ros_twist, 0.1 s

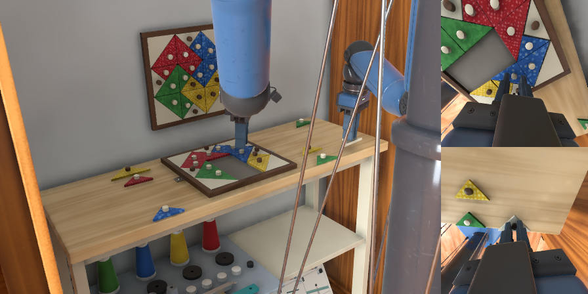R 368 -334 46, 7 2 -100, 30 -96 0, 12. L 511 -63 49, 5 5 -100, 71 -70 0, 22. Base. Camera -443 573 490, 80 -48 -37, -53 -85 -6

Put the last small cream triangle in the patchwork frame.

right_twist: {linear: {x: 0.010, y: 0.111, z: 0.049}, angular: {x: 0.00, y: 0.00, z: 0.00}}
right_gripper: {position: 0.000}
left_twist: {linear: {x: 0.013, y: 0.096, z: 0.005}, angular: {x: 0.00, y: -0.03, z: -0.09}}
left_gripper: {position: 0.036}
cmd_vel: {linear: {x: 0.000, y: 0.000}, angular: {z: 0.00}}
